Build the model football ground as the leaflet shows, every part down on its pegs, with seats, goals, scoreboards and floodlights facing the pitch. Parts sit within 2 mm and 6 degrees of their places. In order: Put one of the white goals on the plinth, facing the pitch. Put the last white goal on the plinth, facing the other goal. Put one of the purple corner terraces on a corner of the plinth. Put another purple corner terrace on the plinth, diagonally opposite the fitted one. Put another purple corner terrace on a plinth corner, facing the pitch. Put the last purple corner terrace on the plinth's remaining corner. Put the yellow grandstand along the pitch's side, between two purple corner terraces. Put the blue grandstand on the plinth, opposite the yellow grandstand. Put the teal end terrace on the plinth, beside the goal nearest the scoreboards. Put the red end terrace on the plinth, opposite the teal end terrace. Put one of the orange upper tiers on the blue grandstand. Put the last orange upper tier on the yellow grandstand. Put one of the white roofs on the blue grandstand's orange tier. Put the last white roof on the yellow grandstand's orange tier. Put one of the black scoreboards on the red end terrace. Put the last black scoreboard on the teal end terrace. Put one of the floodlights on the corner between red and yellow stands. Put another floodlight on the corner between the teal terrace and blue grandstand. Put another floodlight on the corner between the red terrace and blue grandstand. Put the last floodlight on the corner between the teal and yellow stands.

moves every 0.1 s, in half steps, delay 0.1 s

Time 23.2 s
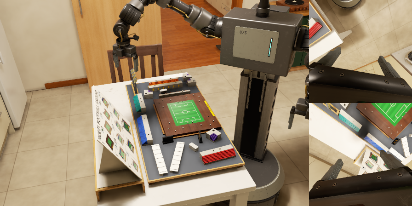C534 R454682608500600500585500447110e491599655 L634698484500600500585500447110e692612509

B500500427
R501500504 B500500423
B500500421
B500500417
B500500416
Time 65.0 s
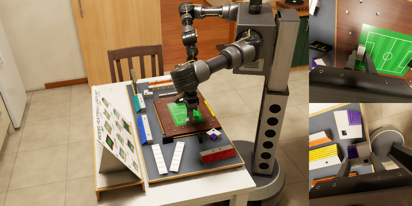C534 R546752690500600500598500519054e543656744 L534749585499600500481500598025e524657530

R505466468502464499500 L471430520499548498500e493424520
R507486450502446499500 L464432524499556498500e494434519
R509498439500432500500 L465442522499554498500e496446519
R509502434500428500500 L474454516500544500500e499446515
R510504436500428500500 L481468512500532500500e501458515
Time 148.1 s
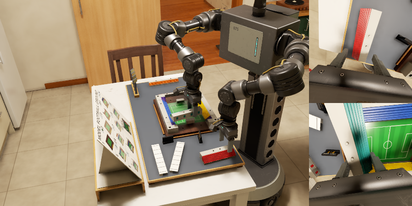C534 R539741581500600501469499595056e509647627 L571747523500600500471500596072e614644495

R521522481498512501500e516520479
R507514495e503510492
R502504499
R500500500500500500500
hold
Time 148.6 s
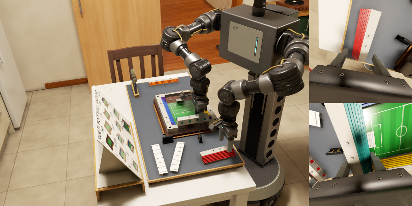C534 R545746576500600500480500598056e514651621 L571747524500600500471500596072e613644495

hold
hold
hold
hold
hold
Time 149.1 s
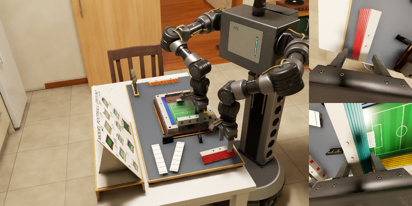C534 R546746576500600500480500598056e514651621 L571747524500600500471500596072e613644495

hold
hold
R501500502
R501506502
R501510504499500503500
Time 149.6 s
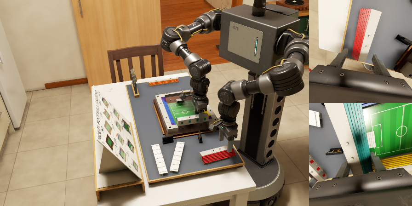C534 R546746576500600500480500598056e514651621 L571747523500600500471500596072e613644495

R501510502
R501510502
R500510500
R500510500
R500510500
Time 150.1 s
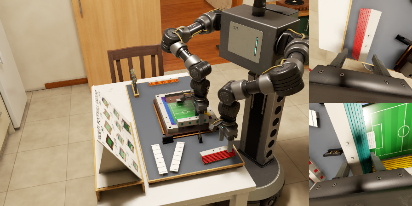C534 R546749577499600500480500598056e514653621 L571747523500600500471500596072e613644495

R500510500
R500512500
R500510500
R501510502
R500510500
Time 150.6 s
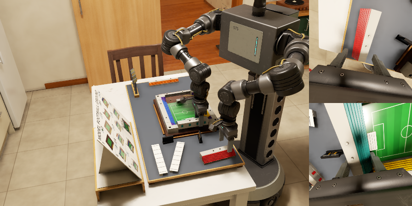C534 R546752577499600500480500598056e514656620 L571747524500600500471500596072e613644495

R500512500
R500510500
R500510500
R500510500
R500512500
